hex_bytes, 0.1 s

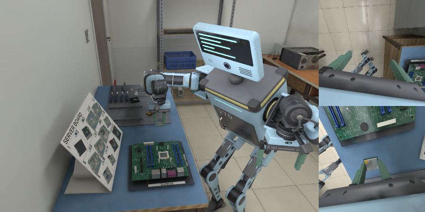R -5 646 1001, 0 100 1, -99 0 -10, 35. L 391 527 556, 1 100 0, -98 1 17, 110. Base. Camera 751, 0 48 88, 100 1 0

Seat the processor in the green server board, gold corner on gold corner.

92E804818800800800FFF800800800800800800000800800800
